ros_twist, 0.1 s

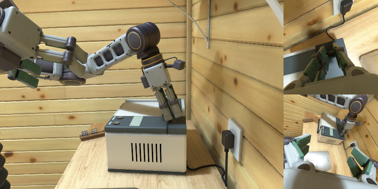R 452 -37 344, 41 68 -61, 91 -36 22, 112. L 698 169 185, 34 -5 -94, -13 -99 0, 23. Camera 625 -514 414, -2 97 -25, 100 1 -4

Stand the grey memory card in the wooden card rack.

right_twist: {linear: {x: 0.000, y: 0.000, z: 0.000}, angular: {x: 0.00, y: 0.00, z: 0.00}}
right_gripper: {position: 0.112}
left_twist: {linear: {x: -0.021, y: 0.030, z: 0.136}, angular: {x: -0.02, y: -0.05, z: 0.00}}
left_gripper: {position: 0.000}
